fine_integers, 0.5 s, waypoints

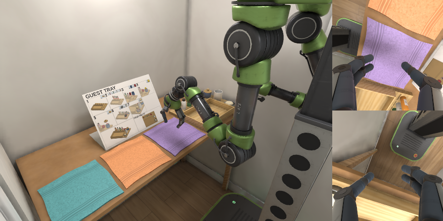R 242 -232 62, -1 0 -100, -51 86 1, 61, tips 0 -39 146, 12 38 147, -12 38 147. L 430 186 116, 0 0 -100, 97 26 0, 61, tips 0 40 145, 12 -39 147, -12 -39 147. Base. Camera -174 798 677, 63 -59 -50, -69 -72 -2
24197,-23182,6168,8270,-30235,-68,6055,0,-3942,14564,1152,3822,14654,-1151,3823,14654,43004,18603,11557,-19124,-24890,55,6108,0,3955,14548,1151,-3863,14651,-1152,-3864,14654,0,0,0

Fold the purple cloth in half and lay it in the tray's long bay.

35322,-16513,12514,13218,-28456,-98,6086,0,-3970,14566,1151,3858,14657,-1151,3858,14657,44703,20208,9185,-19240,-24807,63,6148,0,3897,14552,1151,-3827,14647,-1152,-3828,14650,2,-3,1
